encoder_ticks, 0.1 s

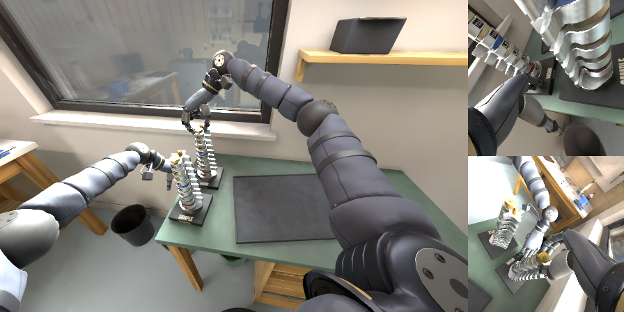R joints 99 35 -78 64 116 -82 -46, 622 -169 275, 0 -1 -100, 22 97 -1, 27, tips 14 26 124, 24 69 125, 6 69 125, -9 40 62, -21 39 56. L joints 82 3 -97 41 -54 60 112, 627 -61 35, 0 -2 -100, 6 100 -2, 96, tips 15 12 123, 21 -104 125, 4 -106 125, -12 -107 122, -28 -104 102. Torso joints 649. Base. Head -29 39. Camera 124 -41 552, 68 -37 -63, -48 -88 0
3170,2451,1155,2777,3363,1113,1530,27,14,26,124,24,69,125,6,69,125,-9,40,62,-21,39,56,2985,2078,947,2511,1433,2734,3324,96,15,12,123,21,-104,125,4,-106,125,-12,-107,122,-28,-104,102,649,0,0,2048,1723,2491

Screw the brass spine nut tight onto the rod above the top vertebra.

3161,2401,1178,2678,3392,1023,1375,18,15,31,124,24,64,125,6,65,125,-10,40,66,-21,39,59,2983,2065,940,2493,1428,2742,3325,96,15,12,124,21,-106,125,3,-107,126,-12,-107,122,-28,-105,102,648,0,0,2048,1724,2491
